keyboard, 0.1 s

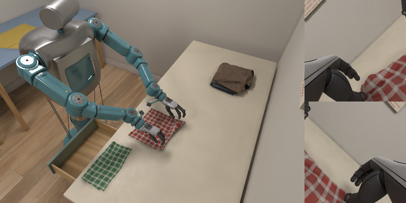R 44 1021 707, 38 90 -22, 77 -44 -46, 29, tips 15 25 124, 21 69 126, 4 69 126. L 154 1022 894, 38 90 -22, -78 44 46, 40, tips 15 -24 124, 21 -68 125, 4 -89 126. Base. Camera 1852, 0 71 71, 100 0 0

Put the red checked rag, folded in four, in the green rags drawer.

R> a3 r5 w2 i1 j1 z10 thumb 0 -4 0 index 0 4 0 middle 0 3 0 L> a3 r4 w3 i1 j1 z4 thumb 0 4 0 index 0 -4 0 middle 0 7 0
